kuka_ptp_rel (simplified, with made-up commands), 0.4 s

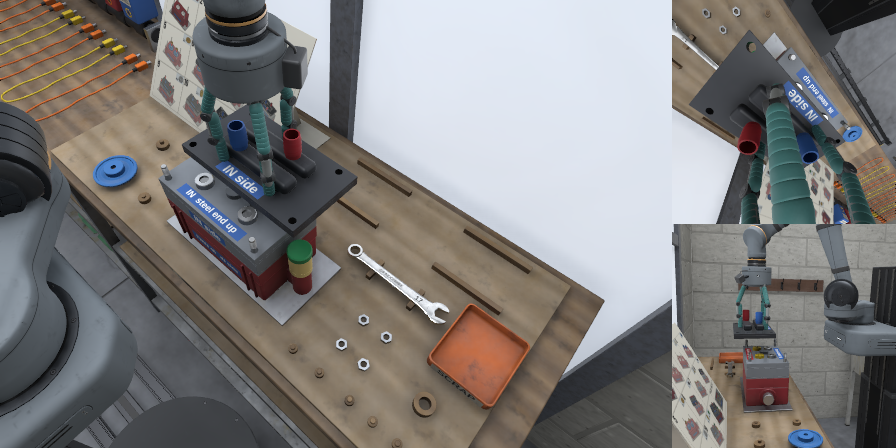R joints -48 72 8 115 -18 67 49, 428 -1 1101, -1 0 -100, -100 2 1, 95. Torso joints 838. Base. Camera 155 -365 1560, 46 37 -81, 65 -76 2

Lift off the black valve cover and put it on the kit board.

PTP_REL {A1 6.92, A2 -1.02, A3 10.93, A4 -14.59, A5 -1.44, A6 4.50, A7 -7.41}
GRIP(86.0)
